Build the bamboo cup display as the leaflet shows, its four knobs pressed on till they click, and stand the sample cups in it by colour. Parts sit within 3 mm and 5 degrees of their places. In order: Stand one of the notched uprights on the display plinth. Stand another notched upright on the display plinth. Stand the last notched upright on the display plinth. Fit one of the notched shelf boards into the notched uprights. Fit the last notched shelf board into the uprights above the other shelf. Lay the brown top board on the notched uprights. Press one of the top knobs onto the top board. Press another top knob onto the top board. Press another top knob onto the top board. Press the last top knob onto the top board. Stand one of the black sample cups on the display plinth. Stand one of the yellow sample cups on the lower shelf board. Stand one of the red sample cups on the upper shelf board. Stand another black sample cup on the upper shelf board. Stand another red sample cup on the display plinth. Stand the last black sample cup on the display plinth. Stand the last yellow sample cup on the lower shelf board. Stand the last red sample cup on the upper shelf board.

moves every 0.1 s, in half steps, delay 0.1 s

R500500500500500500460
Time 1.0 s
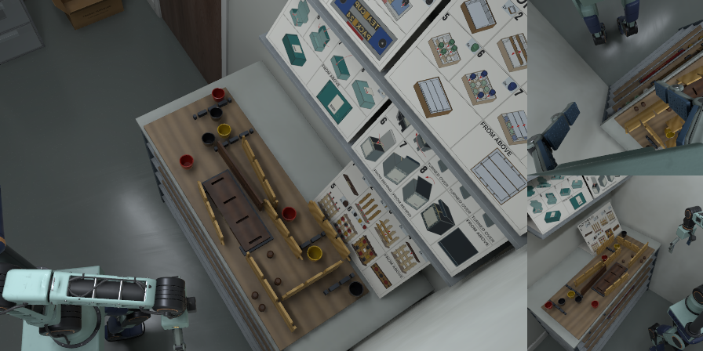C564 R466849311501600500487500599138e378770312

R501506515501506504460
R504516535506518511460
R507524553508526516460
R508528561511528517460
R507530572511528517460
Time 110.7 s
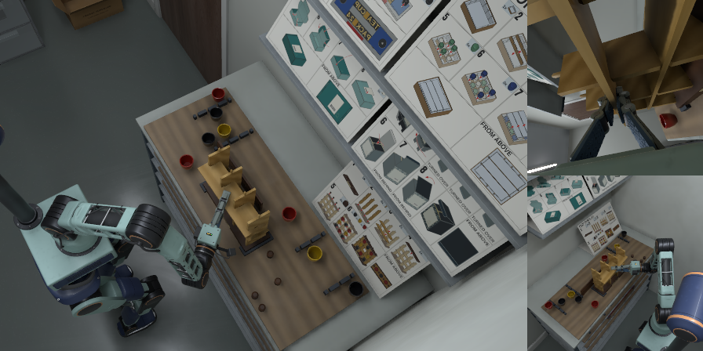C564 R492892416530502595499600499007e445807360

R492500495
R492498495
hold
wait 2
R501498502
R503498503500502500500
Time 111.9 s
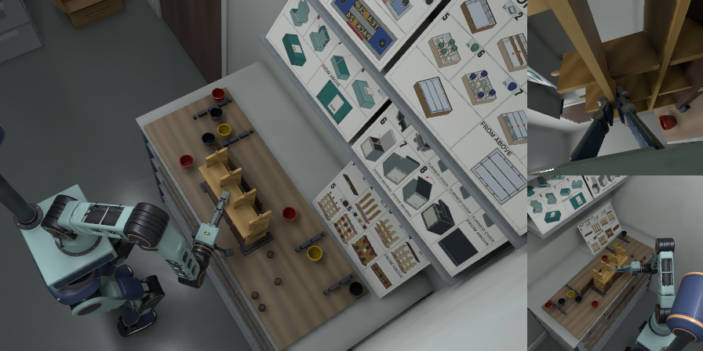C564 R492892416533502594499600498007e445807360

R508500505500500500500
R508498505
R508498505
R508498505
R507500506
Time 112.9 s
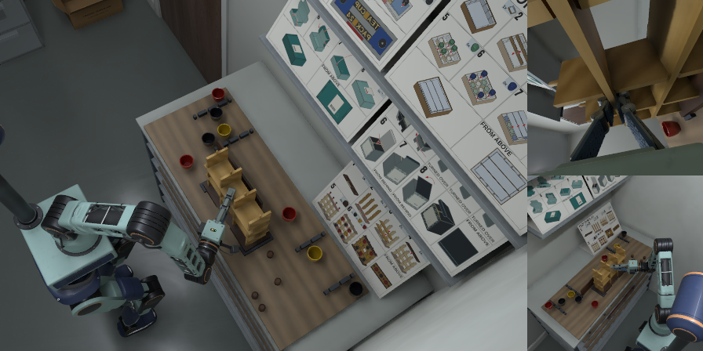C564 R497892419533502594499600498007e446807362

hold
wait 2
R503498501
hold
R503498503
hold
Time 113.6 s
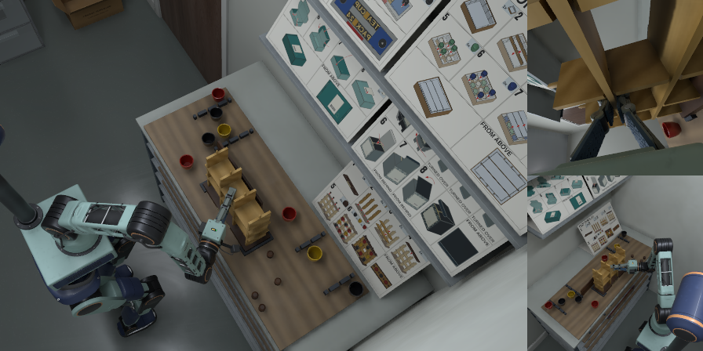C564 R497892419533502594499600498007e446807362

hold
R500500500
hold
hold
hold
R500500500500500500515
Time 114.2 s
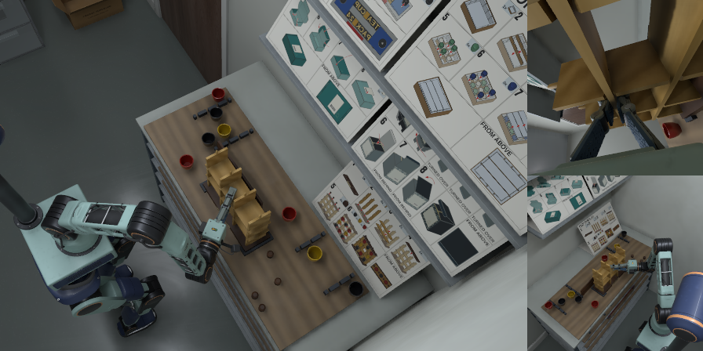C564 R497892419533502594499600498007e446807362

hold
hold
hold
hold
hold
R495500487500500500514
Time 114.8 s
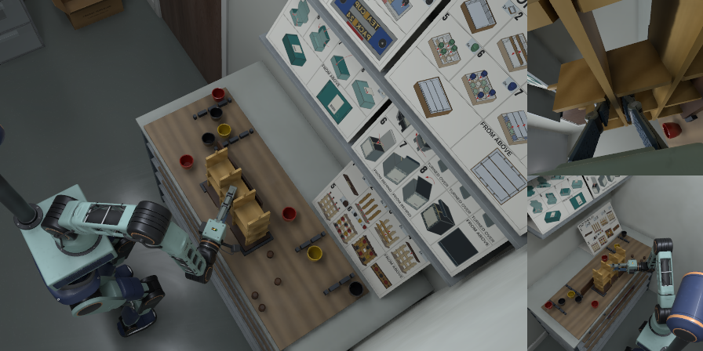C564 R497892419533502594499600498022e446807362

R489500464
R481500443
R478498436
R476498434500498500488
R476498434499498498500
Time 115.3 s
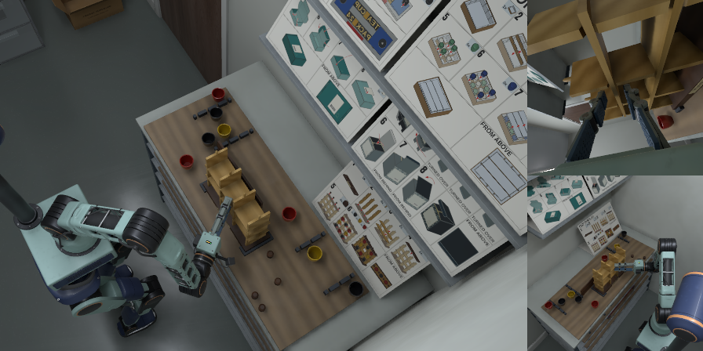C564 R492892405533502594499600498036e444807355

R474494446495492493500
R472486470487480488500
R472478489483474483500
R475474503482472481500
R481470507480472482500
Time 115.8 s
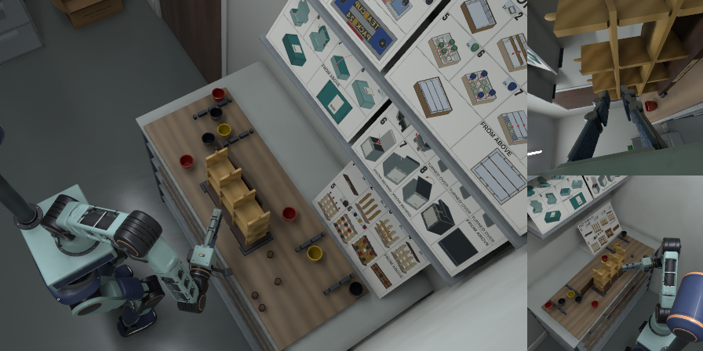C564 R485888397517511598513598487024e439803355

R483468511480474482500
R485464516482474481500
R488462519482474481500
R489460523480472482500
R490460525480472482500
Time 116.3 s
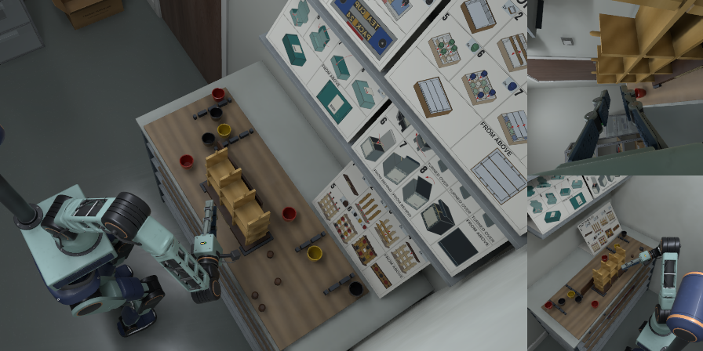C564 R481878401496528596535590475024e432792364

R491460529482472481500
R495458532483474483500
R495458534483474483500
R496458536482474481500
R499458539482474481500
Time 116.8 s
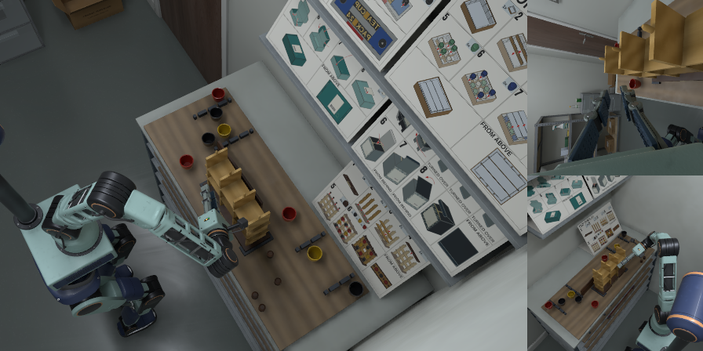C564 R480866410479547586557577472024e424785373

R500458540480474482500
R501462542480474482500
R503464544482474481500
R504466545482474481500
R505468547482474481500
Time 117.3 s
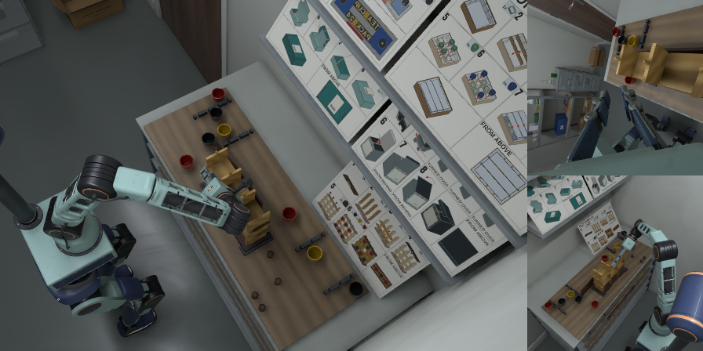C564 R480855422470566569576560476024e418781381

R507472547483474483500
R508476546481474484500
R508482546480474482500
R507486548482474481500
R507490548482474481500
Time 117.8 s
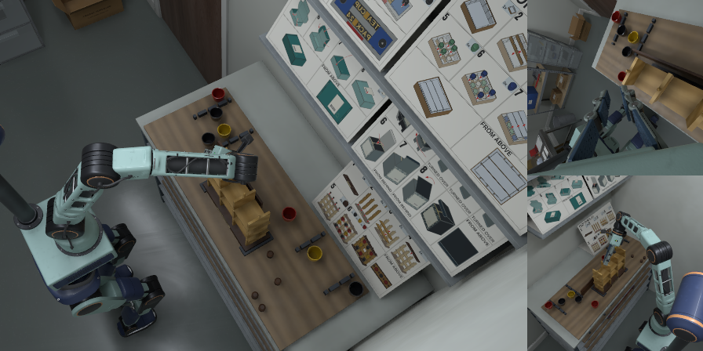C564 R482849436467582547590542488024e419781389

R508496546482474481500
R509500548482474481500
R511508547482474481500
R510516545482474481500
R510522543482474481500
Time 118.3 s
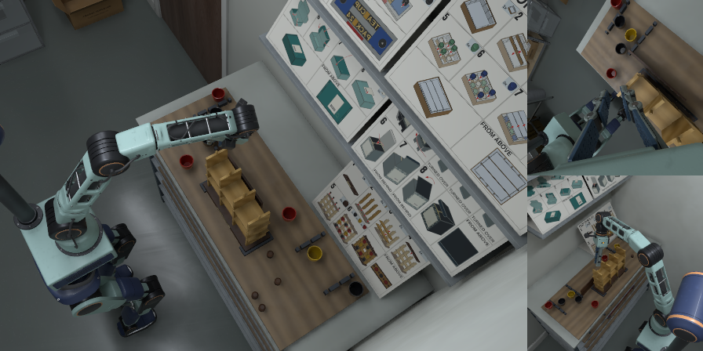C564 R485850449474594523597525506024e421784399

R510528543482474481500
R510538543480474482500
R510548539480474482500
R510554539482474481500
R509562535482474481500
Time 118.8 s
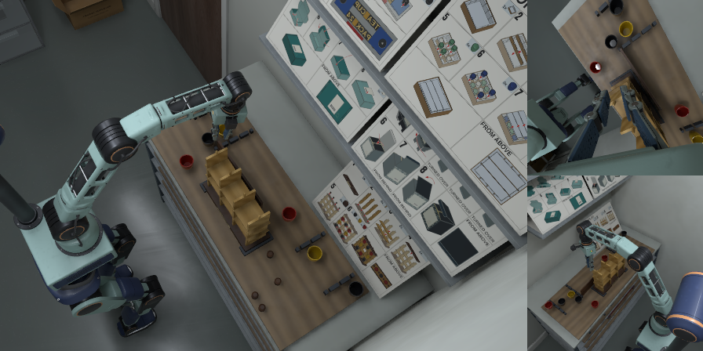C564 R488861460488599501595511527024e423788411

R507574531482474479500
R509586529482474479500
R508594527482474481500
R506600523485478482500
R505604519488482485500
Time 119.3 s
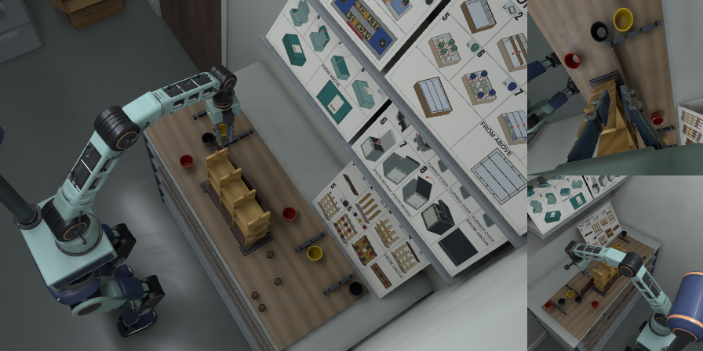C564 R490886468507598483587502549024e422794423

R503594514491486488500
R503578509493490492500
R501552504496494495500
R500522500
hold
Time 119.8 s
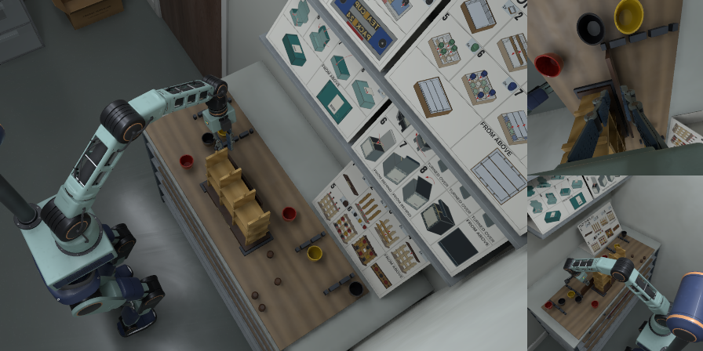C564 R490903470515596478583500556024e423799430

hold
hold
R503524503503498501500
R505548502504498500500
R506560500
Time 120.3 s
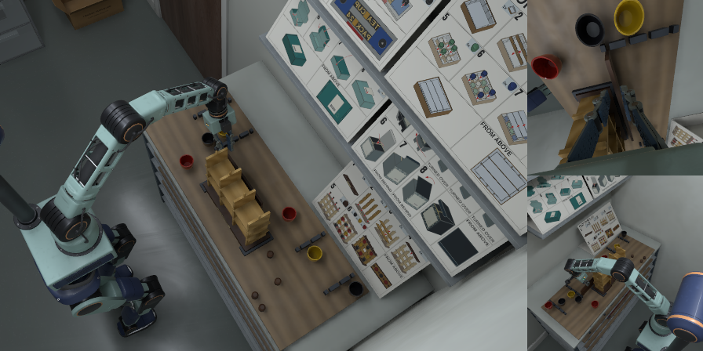C564 R491908471515597480583499556024e424800430

R505558496
R503546497
R501532497
R499516498
hold
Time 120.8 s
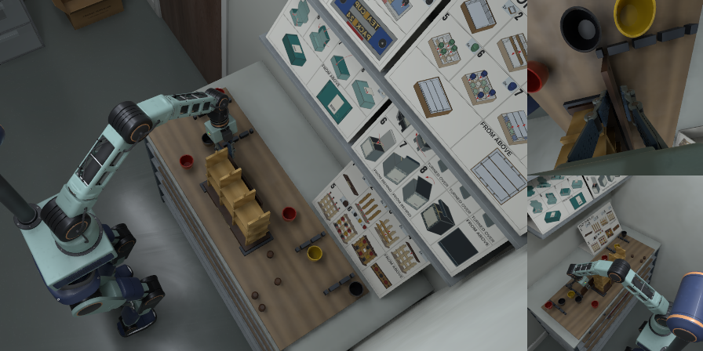C564 R492919470515597480583499556024e427805433

hold
R500498500500500500476
hold
hold
hold
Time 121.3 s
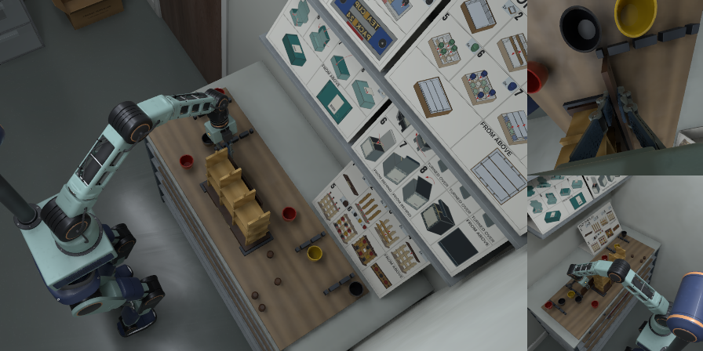C564 R492919470515597480583499556008e427805433

hold
hold
hold
hold
R500474500
R500446500
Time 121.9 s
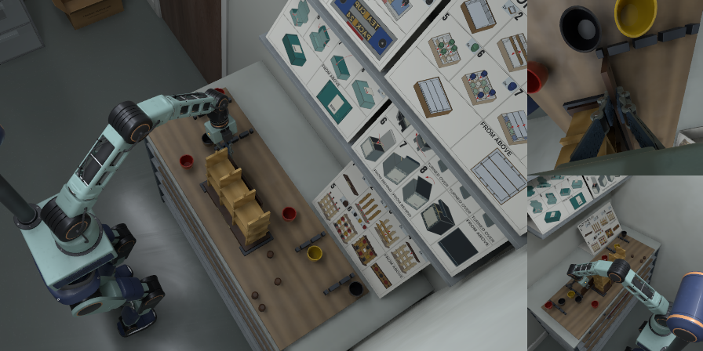C564 R491919470515597480583499556008e426804432

R499430498
R501424497e487470475
R502408495e485468471
R502396489500500500500
R501394487
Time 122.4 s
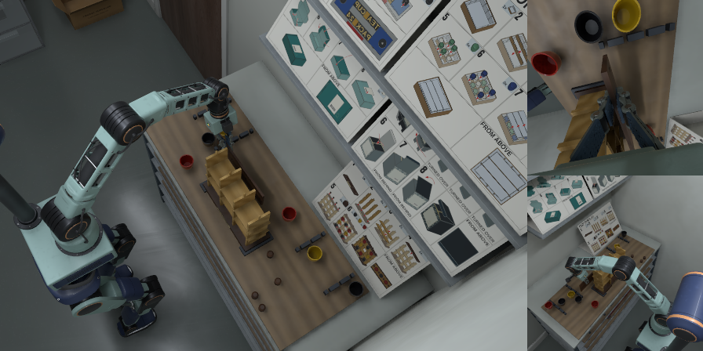C564 R492897469515597481583498556008e421795425

R503392484
R504392482
R505392479
R505392479
R504394477
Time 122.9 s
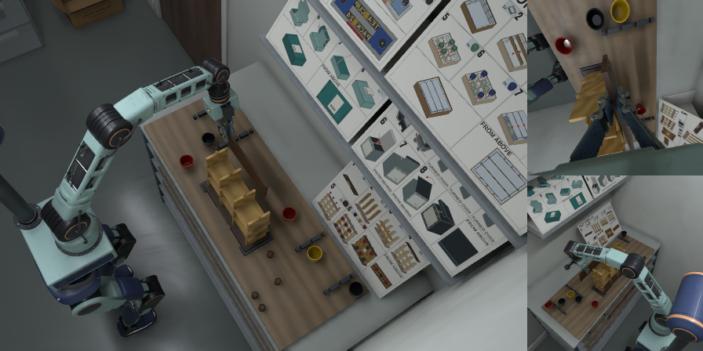C564 R493867464515597481582498557008e416788419

R505396473
R506396470
R505396466499502498500
R507402466503506497500
R507414466508514493500
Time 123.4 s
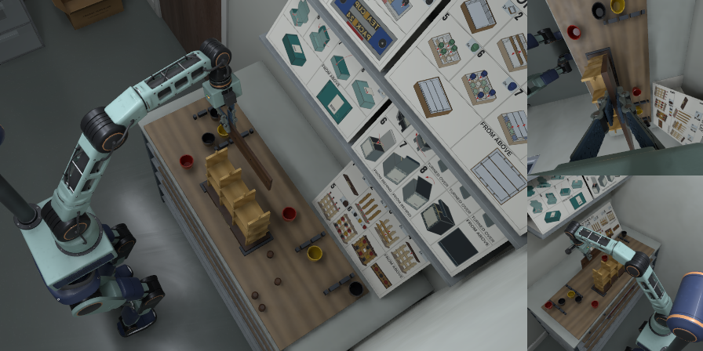C564 R494838456516597481583497556008e415785414

R507426467512520487500
R505442473515524484500
R502452478518528485500
R505460479518528485500
R505464479520528486500
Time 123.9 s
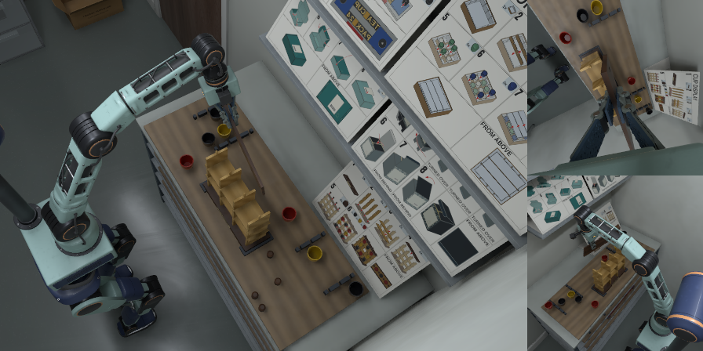C564 R496820448525597491592480534008e408779406

R503466480520528486500
R505468479521528488500
R506470481521528488500
R505472479521526488500
R503472480524526489500
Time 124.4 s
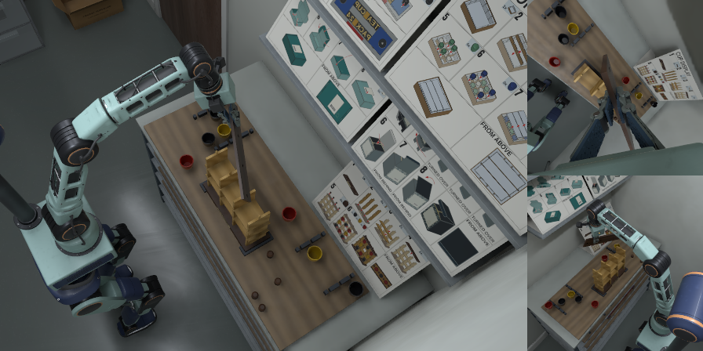C564 R497812443534594502594466506008e401775400

R504474477524526491500
R504478477525526493500
R505480479525526493500
R505482479525526493500
R504484477526524495500
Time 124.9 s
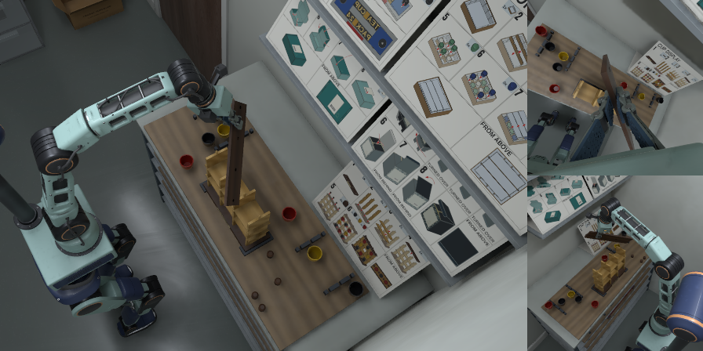C564 R498805437545588516587461471008e390772390

R504486477528524496500
R503488480528524496500
R503490480528524496500
R505492479529522498500
R505494479530522500500
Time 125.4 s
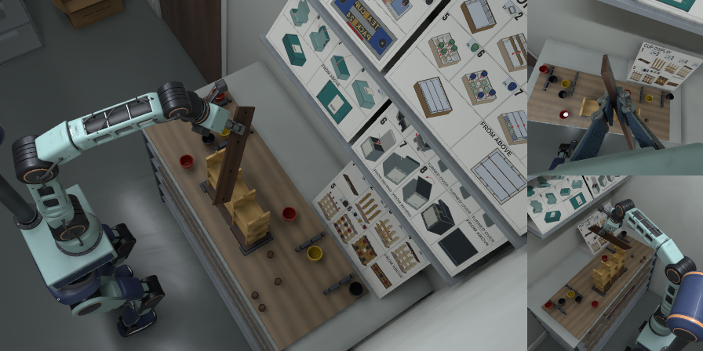C564 R500802431553581527577469444008e383770385

R505496479530522500500
R503500480530520500500
R503500480530520502500
R505502479531520503500
R500500500498500501500
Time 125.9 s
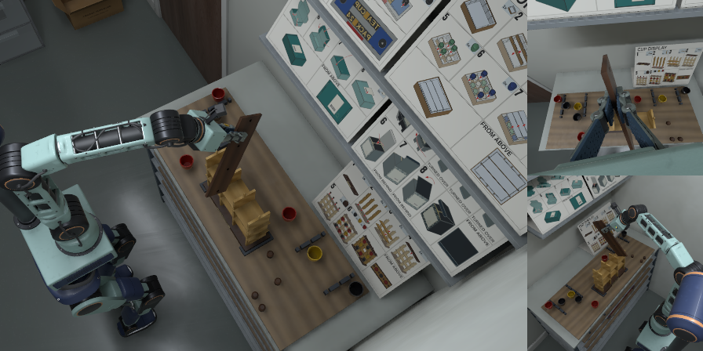C564 R501801425560570540562491422008e374770379

hold
hold
hold
R499498498502500499500
hold
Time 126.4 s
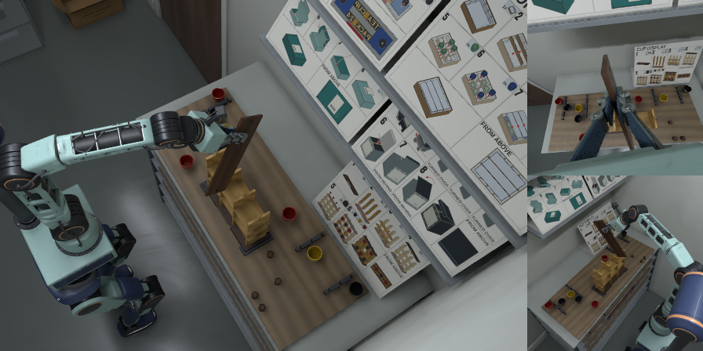C564 R501801425559571538563488423008e375770380

R511506494508500504500
R525516482521504511500
R538522475529506515500
R540522475532506516500
R535522474532506516500
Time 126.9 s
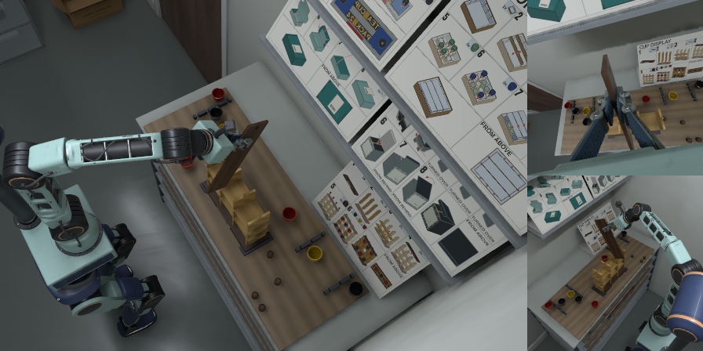C564 R507805421555568548561507421008e383770382

R533522475532508516500
R531522476532508516500
R528520477530508517500
R524520478530508519500
R522520479532508518500
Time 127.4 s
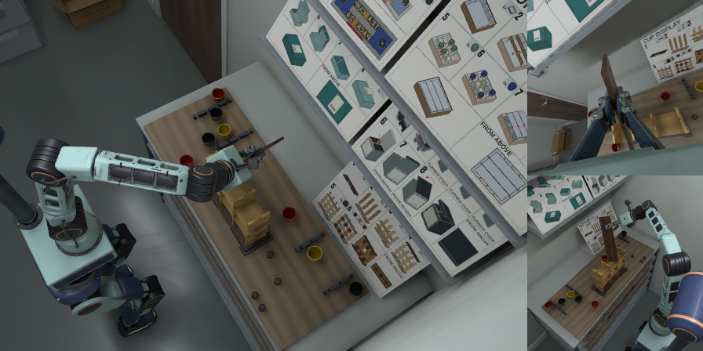C564 R516811414548560564551541424008e397773385

R519522482532508516500
R515522482530506517500
R511520483530506519500
R510520486529508521500
R506524487528508519500
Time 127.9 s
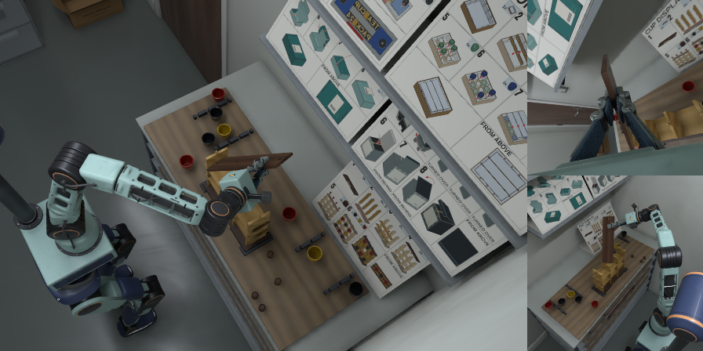C564 R520818409544546578537570438008e408776384

R501528487530510517500
R493542481532512516500
R483556478531516514500
R475570479528518513500
R470576481528518511500
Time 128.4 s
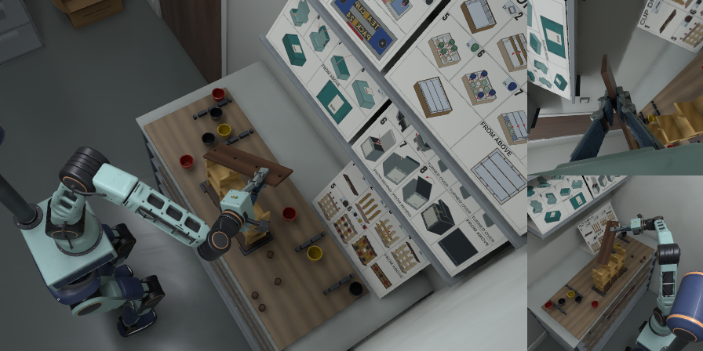C564 R518830404548528583518589459008e410777381

R470580483529518510500
R474582486529518510500
R479578491531516508500
R483576494531516508500
R487574494531514508500
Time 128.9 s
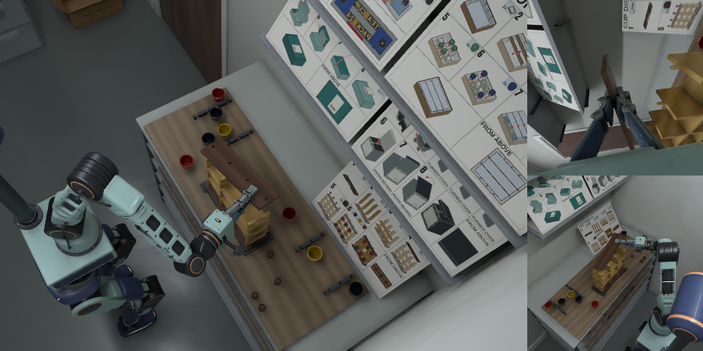C564 R511850401560511579506598481008e417780379

R492568496528512507500
R497548497519508506500
R497520499508504504500
hold
R499498503500500500500
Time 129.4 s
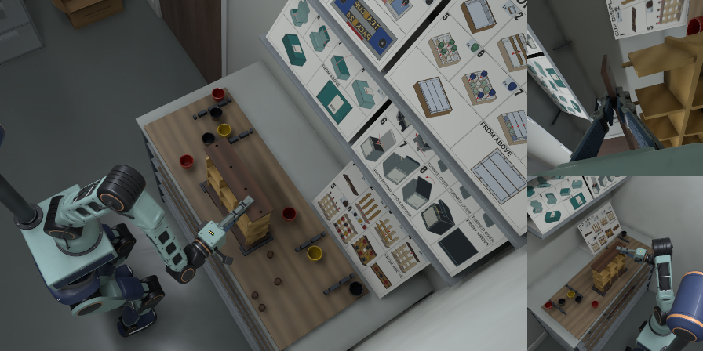C564 R509864400567499574500600501008e430788377

hold
R500500500502500499500
hold
R500502500
R499510498
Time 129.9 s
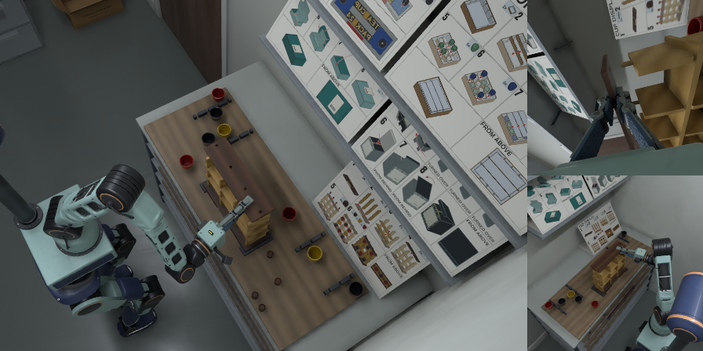C564 R509864400568498574501600502008e430788377

R499518496499500503500
R499520496
R499518498
R500516500
R500514500
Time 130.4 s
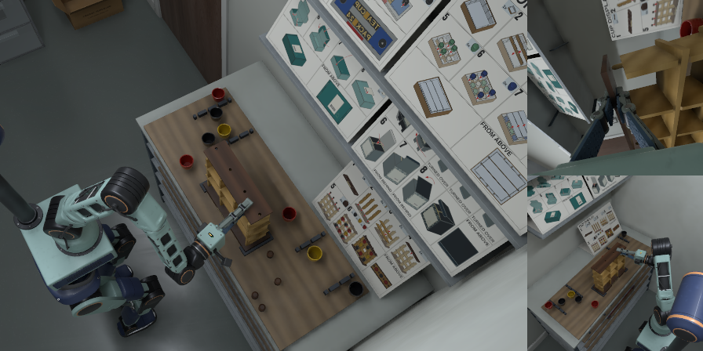C564 R509869399567500574500600501008e433791376

R499512498e513510506
R500514500
R501516502
R500514500
hold
